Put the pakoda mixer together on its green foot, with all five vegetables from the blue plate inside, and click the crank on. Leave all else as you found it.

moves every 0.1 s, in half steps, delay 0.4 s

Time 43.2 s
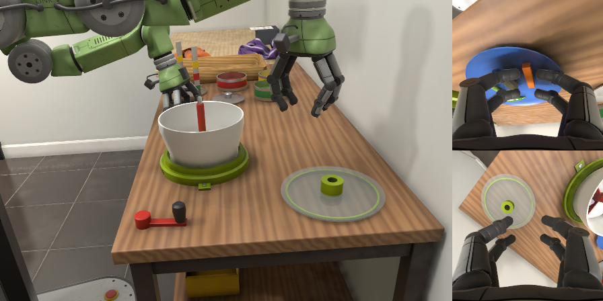C527 R532563416501600500420500559046t518469647i518531647m482531646r482469646e456514406 L468602506532594487537500593022t518519630i518481631m482481630r482520631e375554493

L498504502t500495500i500505500m500505500r500495500
L498504500i500505500r500495500
L498504500t500497500i500505500m500505500r500495500
Lt500497500i500505500m500505500r500495500
Li500505500m500505500r500495500
Lt500502500i500499500m500505500r500495500
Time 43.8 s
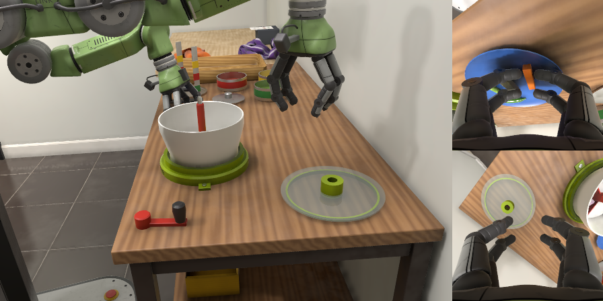C527 R532563416501600500420500559046t518469647i518531647m482531646r482469646e456514406 L468602506532594488537500593017t518516630i518483631m482483630r482517631e375554493

Li500499500m500505500r500495500
Lm500505500r500495500
Lt500500501m500502500r500498500
Lt500497500i500503499m500502498r500498498
L498498500t500494498i500507497m500506496r500494496
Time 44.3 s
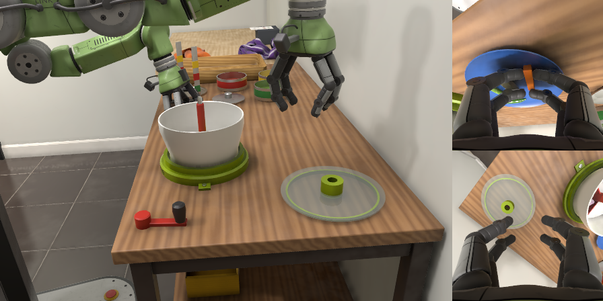C527 R532563416501600500420500559046t518469647i518531647m482531646r482469646e456514406 L468603506532594488537500593011t518514630i518488630m482491631r482509631e375554493

L498478500t500494497i500509496m500508495r500492495
L501452494t500496498i500507497m500506497r500494497
L510428472498498498500t500497499i500505498m500503498r500496498
L521416443499496496500t500498499i500504499m500503499r500497499
L530414419499494494500
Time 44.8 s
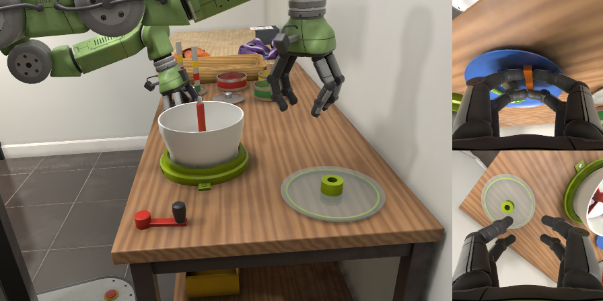C527 R532563416501600500420500559046t518469647i518531647m482531646r482469646e456514406 L468602506532594487537500593008t518513630i518489630m482494630r482506630e375554493

L538418404499494494500m500503499
L542422394497494493500t500497499i500505498m500504498r500496498
L541426390495492493500i500504498m500503498r500497498
L541430388496492491500
L541432388496492491500i500505498m500504498r500496498
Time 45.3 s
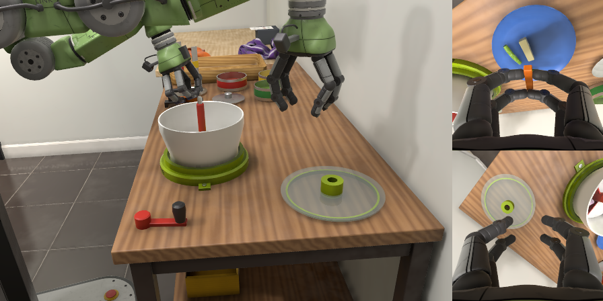C527 R532563416501600500420501559046t518469647i518531647m482530646r482469646e456514406 L472585496535593488534499594008t518513630i518489630m482494630r482506630e378552494

L541436386496492491500t500496498i500506497m500505497r500495497
L543442387496492491500t500497498i500504498m500503498r500497498
L543450389496494491500m500503499
L536466399495494493500i500505498m500504498r500496498
L527496424497496495500t500496498i500506497r500495498
